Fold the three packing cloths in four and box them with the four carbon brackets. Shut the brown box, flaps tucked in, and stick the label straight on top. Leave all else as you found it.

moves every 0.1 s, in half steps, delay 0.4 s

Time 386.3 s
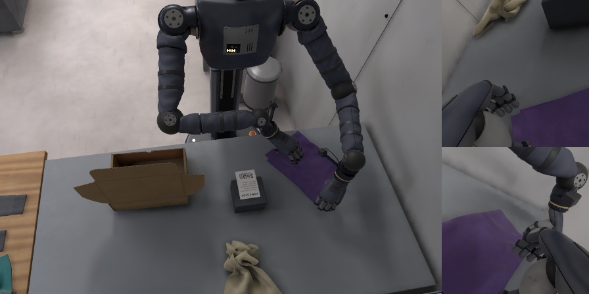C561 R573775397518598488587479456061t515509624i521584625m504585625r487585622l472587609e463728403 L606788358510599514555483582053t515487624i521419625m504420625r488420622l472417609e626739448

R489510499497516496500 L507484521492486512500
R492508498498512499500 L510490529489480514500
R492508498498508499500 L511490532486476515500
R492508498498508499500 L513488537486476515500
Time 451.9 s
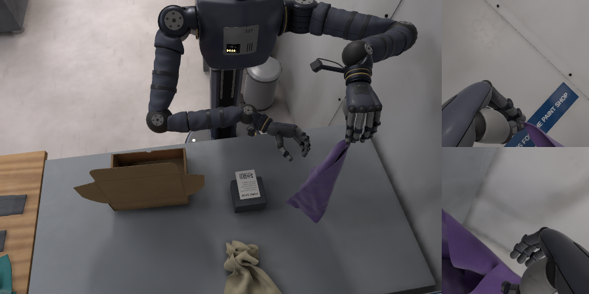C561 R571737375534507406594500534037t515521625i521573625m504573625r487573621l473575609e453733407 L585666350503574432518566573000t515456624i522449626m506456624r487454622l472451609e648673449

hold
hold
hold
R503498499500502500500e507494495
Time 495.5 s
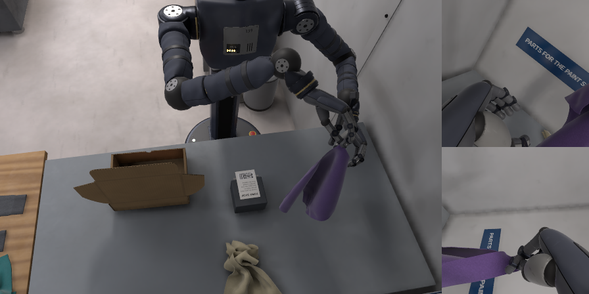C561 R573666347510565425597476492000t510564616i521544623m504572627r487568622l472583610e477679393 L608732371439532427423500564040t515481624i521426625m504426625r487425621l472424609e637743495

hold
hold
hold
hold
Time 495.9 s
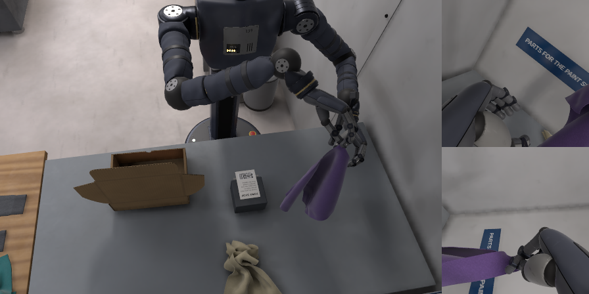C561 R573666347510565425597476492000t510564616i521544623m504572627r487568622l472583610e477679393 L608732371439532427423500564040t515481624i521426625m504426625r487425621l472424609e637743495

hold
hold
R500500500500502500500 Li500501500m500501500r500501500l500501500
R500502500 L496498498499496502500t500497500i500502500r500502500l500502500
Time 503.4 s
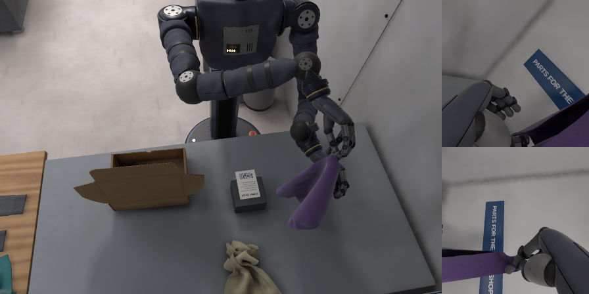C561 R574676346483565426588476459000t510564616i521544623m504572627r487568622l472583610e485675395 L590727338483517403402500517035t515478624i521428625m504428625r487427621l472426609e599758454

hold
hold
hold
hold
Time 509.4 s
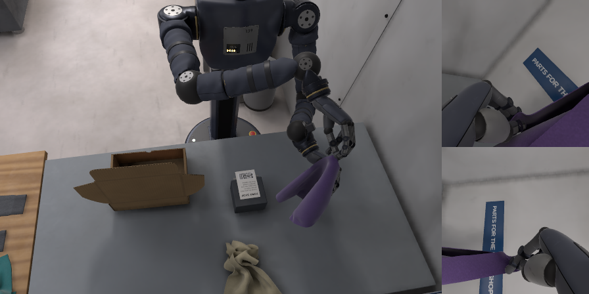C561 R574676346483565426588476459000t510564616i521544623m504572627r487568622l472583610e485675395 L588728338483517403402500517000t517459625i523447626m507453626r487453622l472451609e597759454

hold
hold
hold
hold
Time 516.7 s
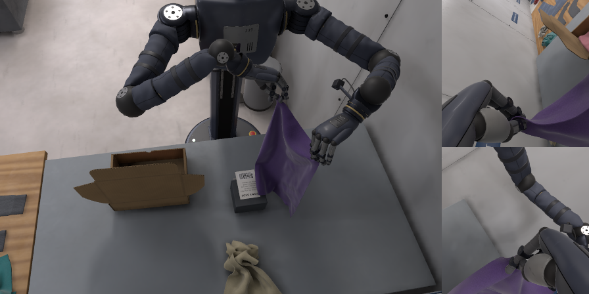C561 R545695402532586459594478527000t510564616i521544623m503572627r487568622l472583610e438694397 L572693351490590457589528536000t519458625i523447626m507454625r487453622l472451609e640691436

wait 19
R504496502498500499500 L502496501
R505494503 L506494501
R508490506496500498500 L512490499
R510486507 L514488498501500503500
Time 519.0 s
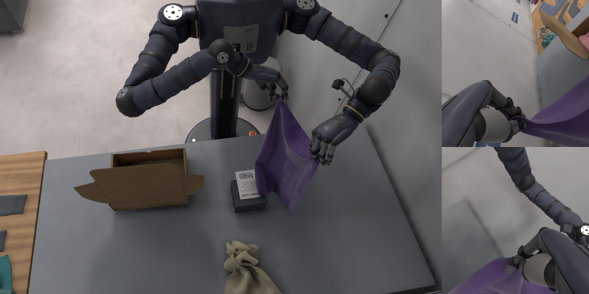C561 R545695402532585459594478527000t510564616i521544623m503572627r487568622l472583610e438694397 L572693351490590457589528536000t519458625i523447627m507454625r487453622l472451609e640691436

R513482509496500500500 L517484497
R513478509494500499500 L519482498501502503500
R515478510494500499500 L521480499501502503500
R513478511495500497500 L519480498501500503500
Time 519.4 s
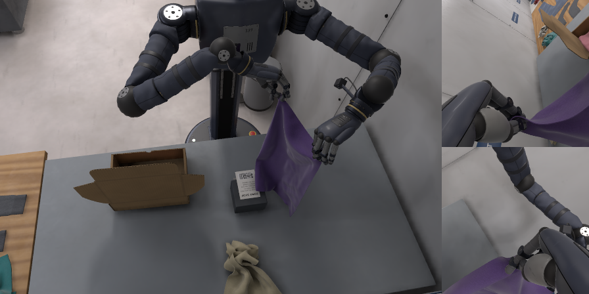C561 R546694403533585458593477528000t510564616i521544623m503572627r487568622l472583610e440694396 L573692351490590457589528536000t519458625i523447627m507454625r487453622l472451609e640690436

R513482511495500497500 L517482497501500503500
R510484507 L515486496501500503500
R509488504496500500500 L512490499
R505490503 L507492499
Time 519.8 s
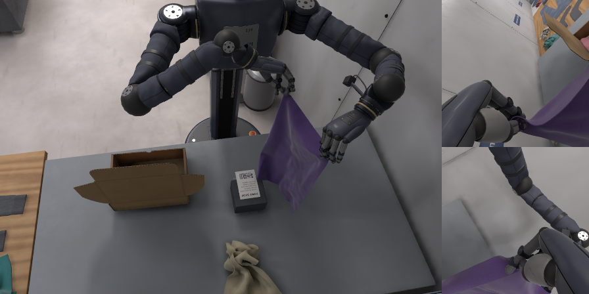C561 R549689405533583455593478529000t510564616i521544623m503572627r487568622l472583610e443690395 L578688350487590458589529536000t519458625i523447627m507454625r487453622l472451609e640689436

L504496500
R501498503
R499500502
hold
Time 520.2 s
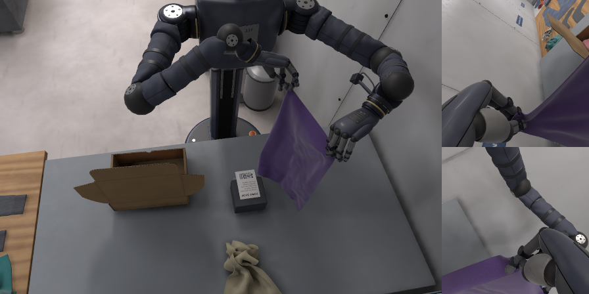C561 R551686406534581452593478529000t510564616i521544623m503572627r487568622l472583610e447687394 L580685350486590459588531536000t519458625i523447627m507454625r487453622l472451609e640688436

hold
hold
hold
hold
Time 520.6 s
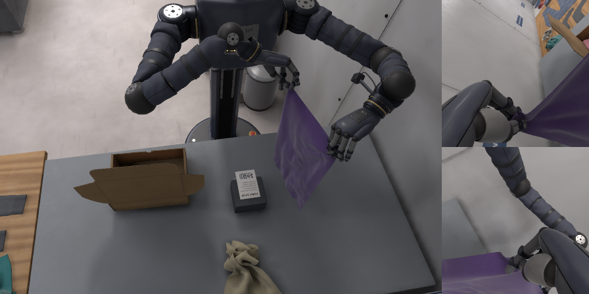C561 R551686406534581452593478529000t510564616i521544623m503572627r487568622l472583610e447686394 L581685350486590458588531536000t519458625i523447627m507454625r487453622l472451609e640688436

hold
hold
hold
hold
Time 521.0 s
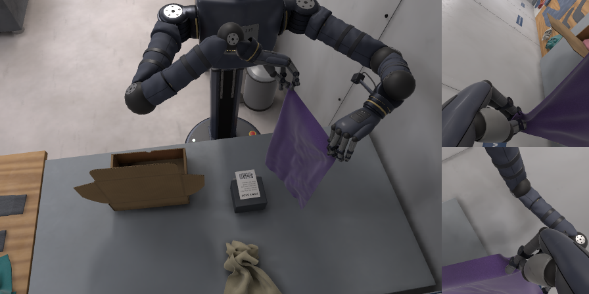C561 R551686406534581452593478529000t510564616i521544623m503572627r487568622l472583610e447686394 L581685350486590459588531536000t519458625i523447627m507454625r487453622l472451609e640688436

hold
hold
hold
hold
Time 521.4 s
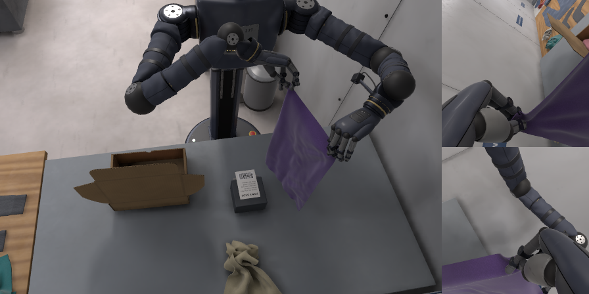C561 R551686406534581452593478529000t510564616i521544623m503572627r487568622l472583610e447686394 L581685350486590459588531536000t519458625i523447627m507454625r487453622l472451609e640688436

hold
hold
hold
hold
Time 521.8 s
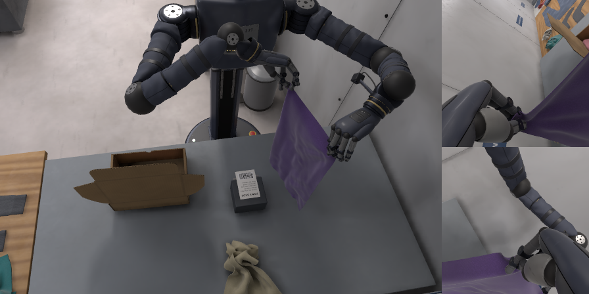C561 R551686406534581452593478529000t510564616i521544623m503572627r487568622l472583610e447686394 L581685350486590459588531536000t519458625i523447627m507454625r487453622l472451609e640688436

hold
hold
hold
hold
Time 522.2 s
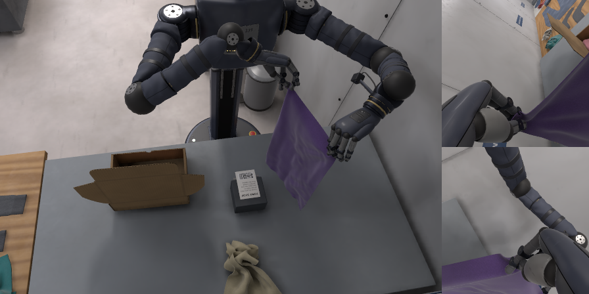C561 R551686406534581452593478529000t510564616i521544623m503572627r487568622l472583610e447686394 L581685350486590458588531536000t519458625i523447627m507454625r487453622l472451609e640688436

hold
hold
hold
hold
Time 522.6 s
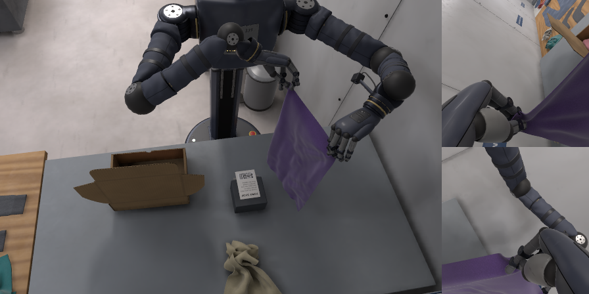C561 R551686406534581452593478529000t510564616i521544623m503572627r487568622l472583610e447686394 L581685350486590458588531536000t519458625i523447627m507454625r487453622l472451609e640688436

hold
hold
hold
hold
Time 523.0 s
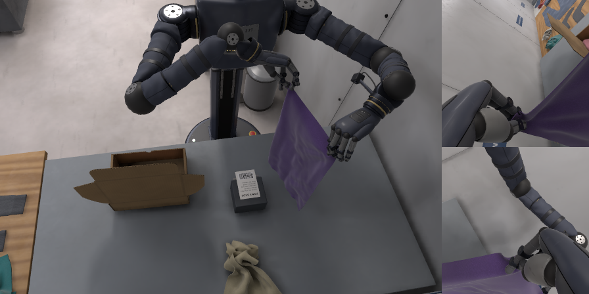C561 R551686406534581452593478529000t510564616i521544623m503572627r487568622l472583610e447686394 L581685350486590458588531536000t519458625i523447627m507454625r487453622l472451609e640688436

hold
hold
hold
hold
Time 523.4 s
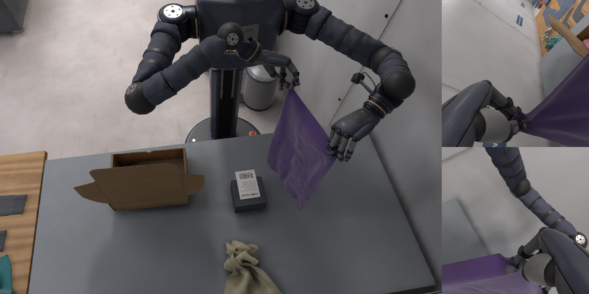C561 R551686406534581452593478529000t510564616i521544623m503572627r487568622l472583610e447686394 L581685350486590458588531536000t519458625i523447627m507454625r487453622l472451609e640688436

hold
hold
hold
hold
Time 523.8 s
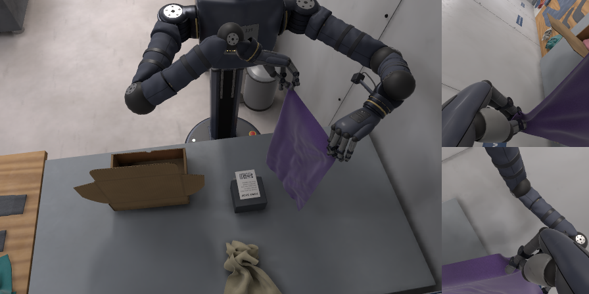C561 R551686406534581452593478529000t510564616i521544623m503572627r487568622l472583610e447686394 L581685350486590458588531536000t519458625i523447627m507454625r487453622l472451609e640688436

hold
hold
hold
hold
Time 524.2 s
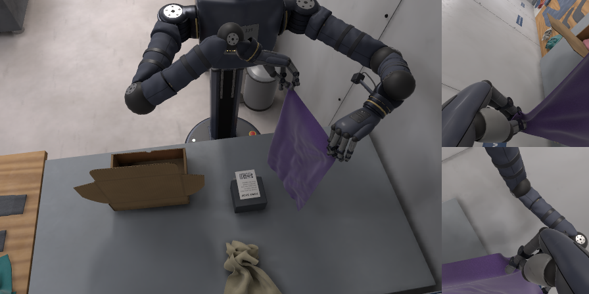C561 R551686406534581452593478529000t510564616i521544623m503572627r487568622l472583610e447686394 L581685350486590458588531536000t519458625i523447627m507454625r487453622l472451609e640688436

R498502499 L496502498500502500500
R498504499 L495506497
R496508498503500499500 L491510496
R495512497503502499500 L490514493503502499500
R494514495502502501500 L488516492
R492516494502502501500 L487518491
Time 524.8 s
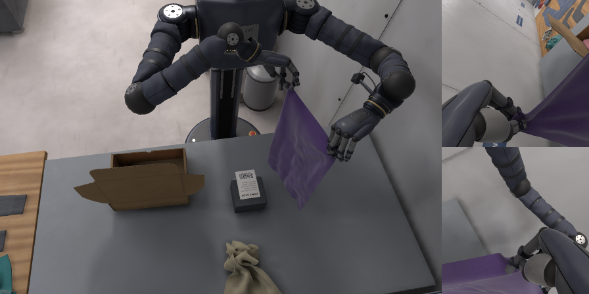C561 R551686406534581452593478529000t510564616i521544623m503572627r487568622l472583610e447686394 L581685350486590458588531536000t519458625i523447627m507454625r487453622l472451609e640688436

R494516495 L484520492500502500500
R493516496502500501500 L484520492
R493516496502502501500 L487518491503502499500
R491518496504502500500 L487520491503502499500
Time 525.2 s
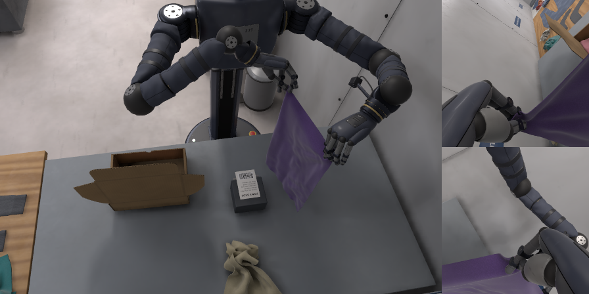C561 R550688405533581453593478528000t510564616i521544623m503572627r487568622l472583610e446688394 L579688348485590460589530535000t519458625i523447627m507454625r487453622l472451609e639689435

R492518494 L486520493501502498500
R494516495 L486520493501502498500
R495514497502502501500 L487516491
R495512497 L490514493502502501500
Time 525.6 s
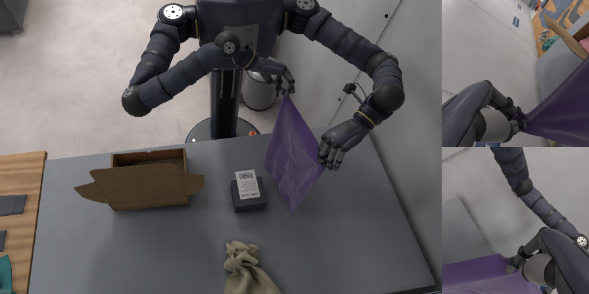C561 R549691404533582453594478527000t510564616i521544623m503572627r487567622l472583610e443691395 L576691347485591460589530534000t519458625i523447627m507454625r487453622l472451609e637691433

R495508497 L491512496
R496506498 L495508497500502500500
L496504498e502494501
R500502500502500501500 Le504490502
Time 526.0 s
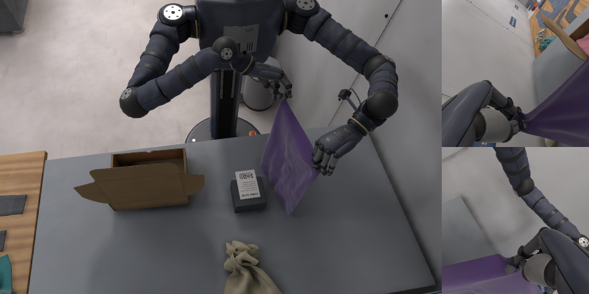C561 R547695403532583455594477525000t510564616i521544623m503572627r487567622l472583610e441694396 L573696345485591462590528533000t519458625i523447627m507454625r487453622l472451609e635692431

hold
R502498501500500500500
hold
R499500502
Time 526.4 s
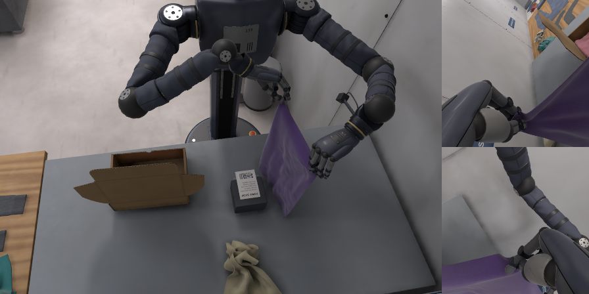C561 R547697403532583455594477525000t510564616i521544623m503572627r487567622l472583610e440695396 L571698344485591463590528532000t519458625i523447627m507454625r487453622l472451609e634693431

hold
hold
hold
hold
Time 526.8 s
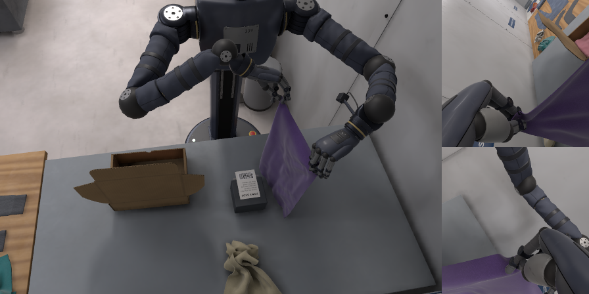C561 R547697403532584455594477525000t510564616i521544623m503572627r487567622l472583610e441695396 L571698344485591463590528532000t519458625i523447627m507454625r487453622l472451609e635692431

hold
hold
hold
R500498500502498501500
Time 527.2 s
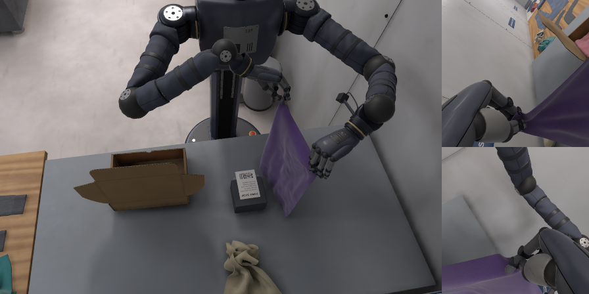C561 R547697403532584455594477525000t510564616i521544623m503572627r487567622l472583610e440695396 L571698344485591463590528532000t519458625i523447627m507454625r487453622l472451609e635692431

R500498500504496500500
R499498497508494502500
R499500497512494503500
R499498497514492503500
R499496497516490503500
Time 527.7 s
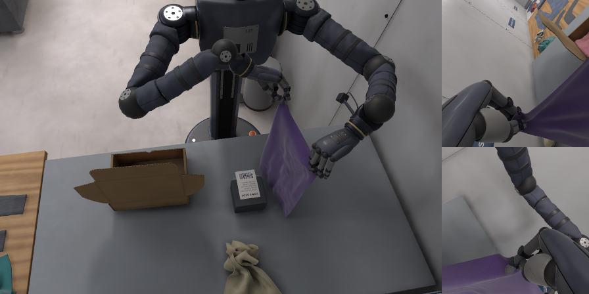C561 R547697403532584456594478525000t510564616i521544623m503572627r487567622l472583610e440695396 L571698344485591463590528532000t519458625i523447627m507454625r487453622l472451609e635692431

R499496497516488503500
R499498497516488503500
R500500496516490503500
R500498496515490505500
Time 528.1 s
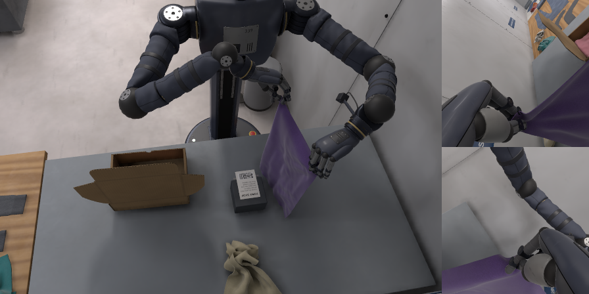C561 R547697403532587463594477527000t510564616i521544623m503572627r487567622l472583610e440696396 L571698344485591463590528532000t519458625i523447627m507454625r487453622l472451609e635692431

R500498496515490505500
R501498498516490503500
R501498498516490503500
R499498497513492504500
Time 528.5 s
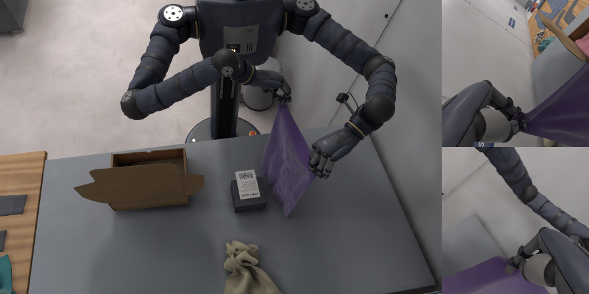C561 R547697402532592478591476533000t510564616i521544623m503572627r487567621l472583610e442697396 L571698344485591463590528532000t519458625i523447627m507454625r487453622l472451609e635692431

R499498497510494503500
R500500500506496501500
hold
hold
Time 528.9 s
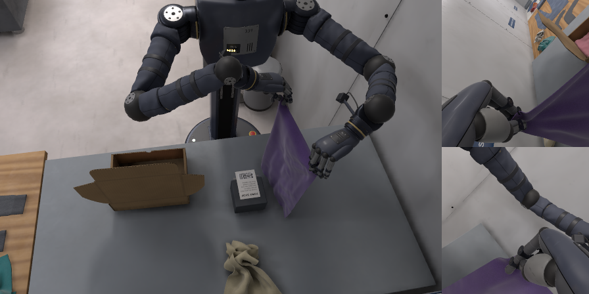C561 R547696402531595491590475537000t510564616i521544623m503572627r487567621l472583610e444698395 L571698344485591463590528532000t519458625i523447627m507454625r487453622l472451609e635692431

hold
hold
hold
hold
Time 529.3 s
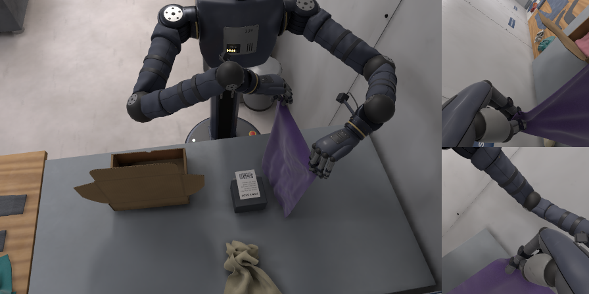C561 R547696402530595497589474538000t510564616i521544623m503572627r487567621l472583610e446699395 L571698344485591463590528532000t519458625i523447627m507454625r487453622l472451609e635692431

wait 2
R544506515e533492492 L544508515
R588514530e572484484 L588516530
R613522537 L615520538500500500500
R615524538 L616524537
R599528535500500500500 L599528530
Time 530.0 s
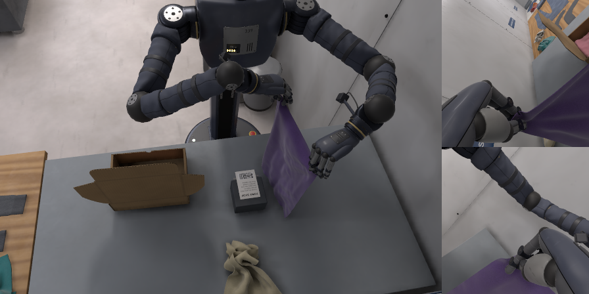C561 R547696402530595497589474538000t510564616i521544623m503572627r487567621l472583610e446699395 L572698344485591463590528532000t519458625i523447627m507454625r487453622l472451609e635692431

R578530527 L576532526
R555530520 L553532519
R538528514 L536526513
R521518508 L519516507
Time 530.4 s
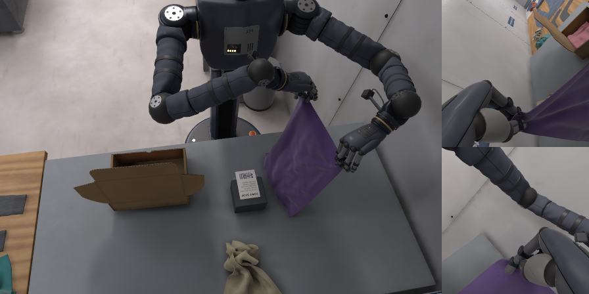C561 R570701409529596497589474538000t510564616i521544623m503572627r487567621l472583610e462697392 L595703352485591462590529532000t519458625i523447627m507454625r487453622l472451609e644696442

hold
R499500502
hold
L498500499
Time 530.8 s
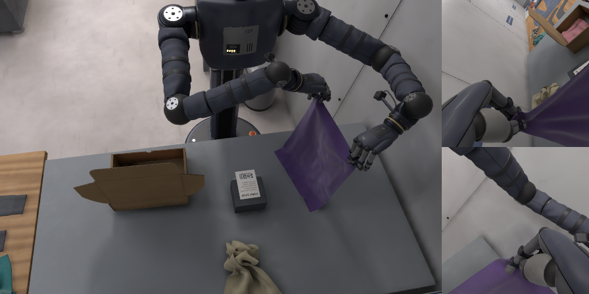C561 R580706413529596497589474538000t510564616i521544623m503572627r487567621l472583610e474698393 L605708355485591463590528532000t519458625i523447627m507454625r487453622l472451609e649699450

hold
hold
hold
hold
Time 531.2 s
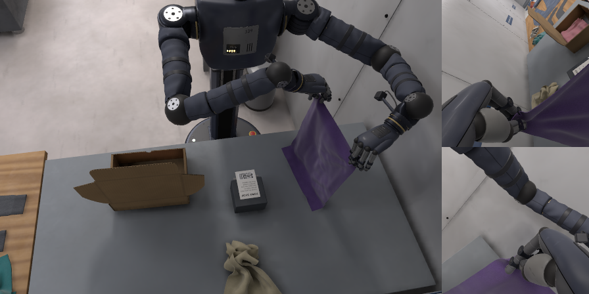C561 R581707413529596497589474538000t510564616i521544623m503572627r487567621l472583610e475699393 L606709355485591463590528532000t519458625i523447627m507454625r487453622l472451609e649699450

hold
hold
hold
hold
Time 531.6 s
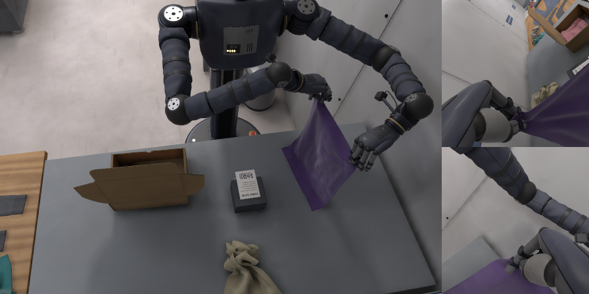C561 R581707413529596497589474538000t510564616i521544623m503572627r487567621l472583610e475699393 L606709355485592463590528532000t519458625i523447627m507454625r487453622l472451609e649699450

hold
hold
hold
hold
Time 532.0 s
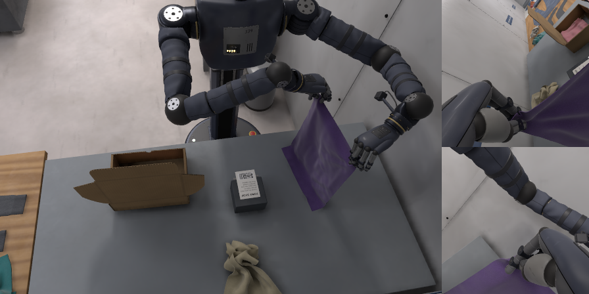C561 R581707413529596497589474538000t510564616i521544623m503572627r487567621l472583610e475699393 L606709355485592463590528532000t519458625i523447627m507454625r487453622l472451609e649699450

hold
hold
hold
hold
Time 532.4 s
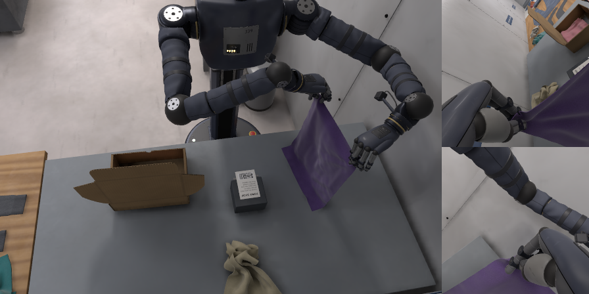C561 R581707413529596497589474538000t510564616i521544623m503572627r487567621l472583610e475699393 L606709355485592463590528532000t519458625i523447627m507454625r487453622l472451609e649699450

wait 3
R515518505503500499500 L515516505504498497500
R531536510504498495500 L529534510509498495500
R539544512506498496500 L537544511512498493500
R539544512506500496500 L538542509512498493500e505496509
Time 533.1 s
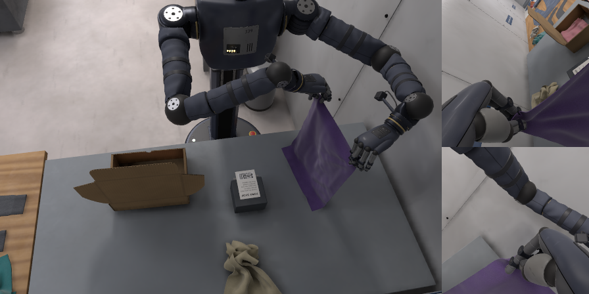C561 R581707413529596497589474538000t510564616i521544623m503572627r487567621l472583610e475699393 L606709355485592463590528532000t519458625i523447627m507454625r487453622l472451609e649699450

R537544511507500495500 L538540509512498495500
R534544512505500494500 L535540510512498495500
R534542512505500494500e520520510 L534542512512498493500
R536542513505498494500e516500503 L535542510511498492500
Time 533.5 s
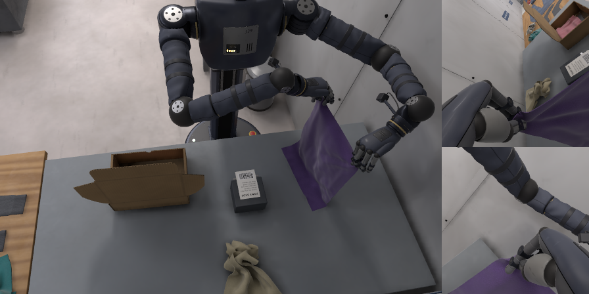C561 R586713415531595500588471538000t510564616i521544623m503572627r487567621l472583610e478703394 L611715357488594467591524535000t519458625i523447627m507454625r487453622l472451609e649700452

R537542511507500495500e513488500 L537542511511498492500
R537544511506500496500e518484500 L537542511512498495500
R536544513506500496500e521484502 L535542510512498495500
R536542513505500494500e522490504 L535542510512498493500
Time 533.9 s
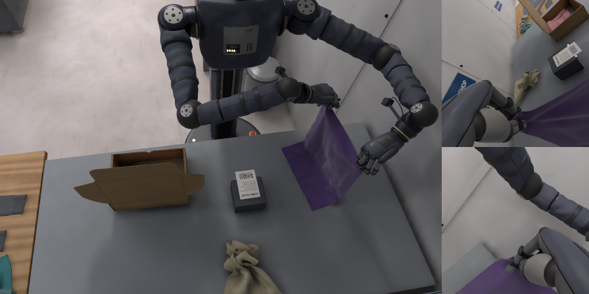C561 R593721417534594504587467537000t510564616i521544623m503572627r487567621l472583610e483709397 L618723359492596474591518538000t519458625i523447627m507454625r487453622l472451609e650700453

R535542510505500494500e524508510 L535540510511498492500
R535542510505500494500 L535540510511498492500
R536544513507500495500 L535542510512500493500
R536542513507500495500 L535542510512500495500
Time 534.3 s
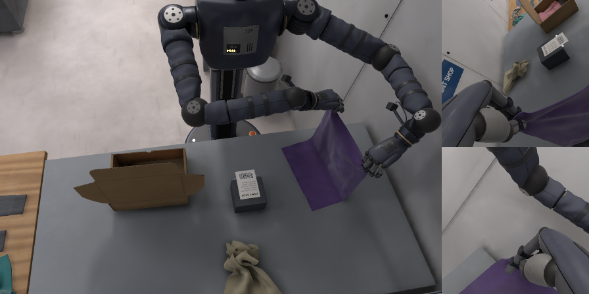C561 R602731420537593509586463536000t510565616i521544623m503572627r487567621l472583610e487706397 L626732362497598483591510540000t519458625i523447627m507454625r487453622l472451609e650701454

R532540511504500495500 L533538510510500494500
R529534510504500495500 L529534510510500494500
R522526509 L521526508507500495500
R517518506504500497500 L513518504506498496500
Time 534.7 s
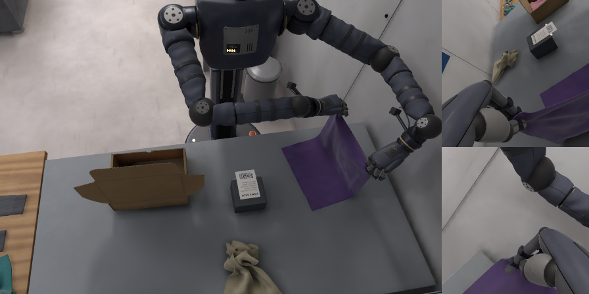C561 R611741423541590513584457533000t510565616i521544623m503572627r487567621l472583610e493711400 L635742364503600492591501542000t519457625i523447627m507454625r487453622l472451609e649702453

R507510504 L507508504
L502502501
hold
hold
